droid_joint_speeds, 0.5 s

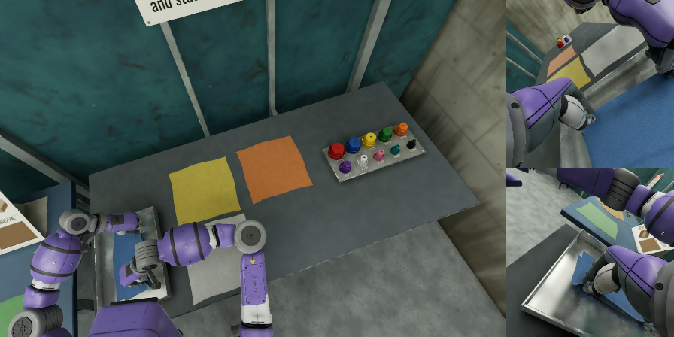R joints 140 20 -82 108 102 -61 0, 429 113 35, 0 -1 -100, 1 100 -1, 0, tips 15 41 125, 23 54 125, 8 53 126, -10 43 55. L joints 137 38 -83 75 122 -80 -53, 600 112 37, 0 0 -100, 1 100 0, 0, tips 15 -43 122, 17 -57 124, 6 -45 62, -10 -44 55. Torso joints 188. Base. Camera 205 -284 989, 46 -8 -88, -30 -95 -8

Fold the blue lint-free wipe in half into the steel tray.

[-0.03, 0.10, -0.05, 0.08, -0.02, 0.05, -0.03, 1.00, 0.000, 0.000, 0.000, 0.000, 0.000, 0.000, 0.000, 0.000, 0.000, 0.000, 0.000, 0.000, -0.02, -0.04, -0.07, 0.03, 0.00, 0.10, 0.02, 1.00, 0.000, 0.000, 0.000, 0.000, 0.000, 0.000, 0.000, 0.000, 0.000, 0.000, 0.000, 0.000, 0.002, 0.000, 0.000, 0.000]
